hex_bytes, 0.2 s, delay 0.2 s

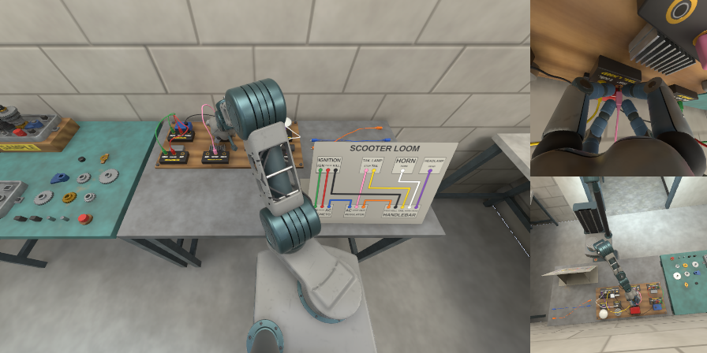R -203 620 669, -32 74 60, -89 -45 8, 23, tips 0 -21 156, 20 0 156, 0 20 156, -20 0 156. Base. Head 2 56. Camera 1536, 0 83 56, 100 0 0

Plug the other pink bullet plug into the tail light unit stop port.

80E7F6811800800800DD4800800800800800800800800800800800800800800800800800
